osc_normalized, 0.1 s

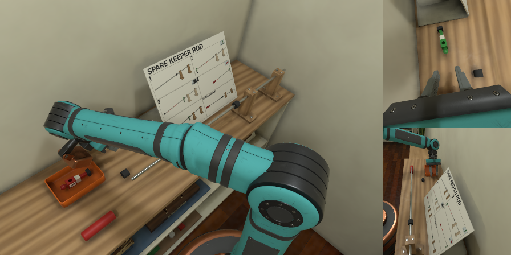R 626 79 79, 3 -48 -88, -100 -8 1, 38. Base. Camera 101 322 799, 41 -52 -75, -71 -70 10

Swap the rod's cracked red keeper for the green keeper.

[0.004, -0.113, -0.021, 0.008, 0.001, 0.008, 0.31, 0.000, 0.000, 0.000]
